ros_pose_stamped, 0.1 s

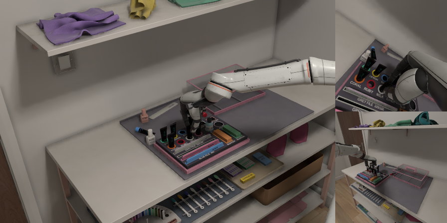R 735 94 101, 9 -5 -99, 87 -49 10, 5, tips 21 48 177, 22 85 178, 9 62 99, -14 58 88, -30 56 80. Base. Camera 153 1184 931, 45 -72 -52, -86 -51 -5
pose: {position: {x: 0.7352, y: 0.0943, z: 0.1006}, orientation: {x: 0.862, y: 0.505, z: 0.028, w: 0.043}}
gripper: {position: 0.0048}
thumb: {thumb_x: 0.0209, thumb_y: 0.0476, thumb_z: 0.1766}
index: {index_x: 0.0222, index_y: 0.0850, index_z: 0.1778}
middle: {middle_x: 0.0094, middle_y: 0.0623, middle_z: 0.0993}
ring: {ring_x: -0.0140, ring_y: 0.0575, ring_z: 0.0882}
little: {little_x: -0.0303, little_y: 0.0558, little_z: 0.0800}
base: {forward: 0.0000, left: 0.0000, turn_left: 0.000}

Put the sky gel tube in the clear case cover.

pose: {position: {x: 0.7351, y: 0.0943, z: 0.1010}, orientation: {x: 0.862, y: 0.505, z: 0.028, w: 0.044}}
gripper: {position: 0.0042}
thumb: {thumb_x: 0.0209, thumb_y: 0.0481, thumb_z: 0.1766}
index: {index_x: 0.0220, index_y: 0.0849, index_z: 0.1777}
middle: {middle_x: 0.0084, middle_y: 0.0623, middle_z: 0.1023}
ring: {ring_x: -0.0140, ring_y: 0.0575, ring_z: 0.0912}
little: {little_x: -0.0303, little_y: 0.0558, little_z: 0.0830}
base: {forward: -0.0001, left: 0.0000, turn_left: 0.000}
